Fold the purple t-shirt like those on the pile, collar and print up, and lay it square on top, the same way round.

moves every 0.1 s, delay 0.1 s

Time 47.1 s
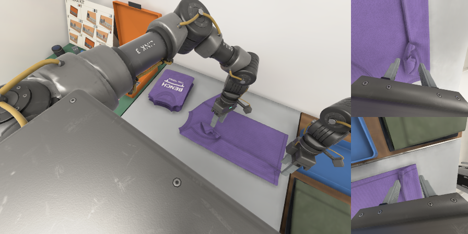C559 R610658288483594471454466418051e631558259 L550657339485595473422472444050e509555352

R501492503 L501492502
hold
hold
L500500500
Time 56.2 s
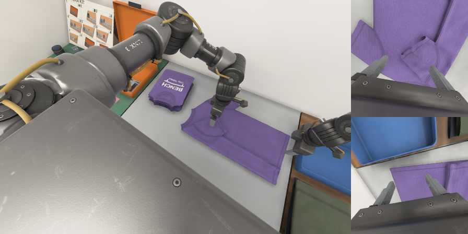C559 R628662315511597520450523416081e635562252 L555663355508600501449505414109e497562359

R510500512496502503500 L521491537495494495500
R509500512496501503500 L521491537495493495500
R509501511496501502500 L519492534495494496500
R506501507497501501500 L512495523497496497500
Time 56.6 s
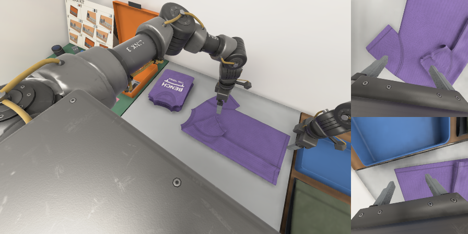C559 R632663320507599514448516416081e630563259 L563660370514599494457501410109e502563356

R502500504 L506498509
hold
hold
hold
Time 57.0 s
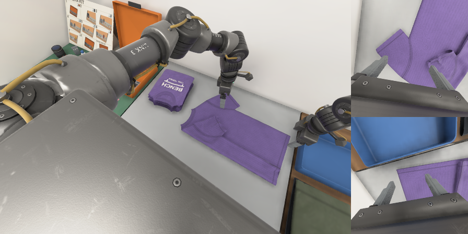C559 R633663321507599512447514416081e629563260 L565659374516598493459500409109e503563355

hold
L500500501
R500499500
Re501498500 L500499500e501498500
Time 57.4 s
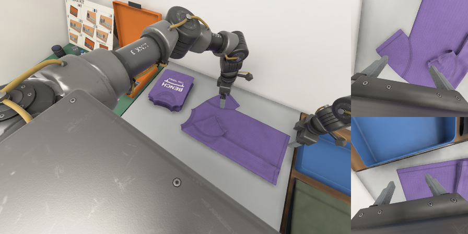C559 R633663321507599512447514416081e629563260 L565659374516598493459500409109e503563355

Re502499500 Le500499501
Re502502499 Le499502503
Re503504498 Le497504504
Re504504498 L500499500e497504504
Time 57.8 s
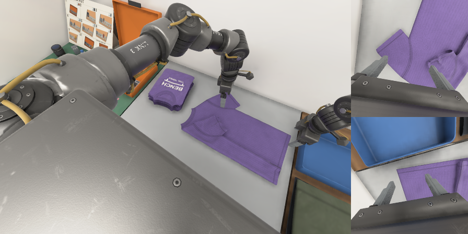C559 R633660321507599512447514416081e630561260 L565656374516598493459500409109e502561356

Re504505497 Le497505504
Re504506497 Le497505504
Re503506497 Le496505504
R500499500e503507497 Le496506503
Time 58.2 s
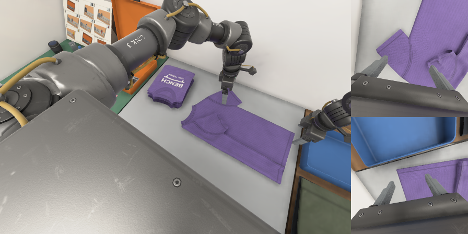C559 R633652321507599512447514416081e631555259 L565649374516598493459500409109e501556358

Re503507497 Le497507503
Re502507497 Le497507502
Re502507497 Le497508502
Re502508497 Le497508501
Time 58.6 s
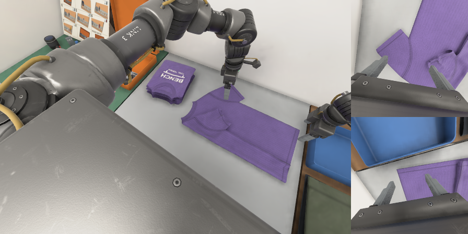C559 R633643322507599512447514416081e632549257 L565640374516598493459500409109e499550358

Re501508497 Le498508500
R500500500e501508497 L500500500e498508500
Re501507498 Le498507499
Re500506498 Le499505500
